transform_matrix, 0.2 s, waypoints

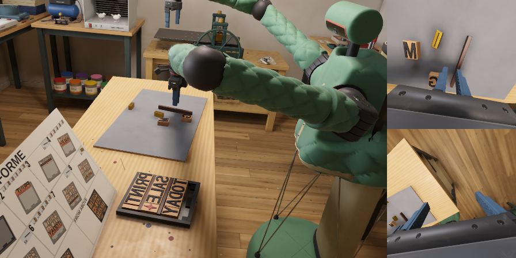R 858 -501 299, 0 0 -100, -22 -97 0, 110. L 713 -3 70, 0 0 -100, -5 -100 0, 20. Base. Camera 457 1271 652, 11 -87 -48, -98 -17 8
right matrix: 0.975 -0.222 -0.004 0.858 -0.222 -0.975 0.001 -0.501 -0.004 0.000 -1.000 0.299; gripper: 0.110
left matrix: 0.999 -0.048 -0.002 0.713 -0.048 -0.999 0.003 -0.003 -0.002 -0.003 -1.000 0.070; gripper: 0.020
base: 0.000 0.000 0.000

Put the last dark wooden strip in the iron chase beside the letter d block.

right matrix: 0.975 -0.222 -0.003 0.857 -0.222 -0.975 0.000 -0.501 -0.003 0.001 -1.000 0.299
left matrix: 0.996 -0.094 0.002 0.716 -0.094 -0.996 -0.002 -0.022 0.003 0.002 -1.000 0.061
base: 0.000 0.000 -0.001
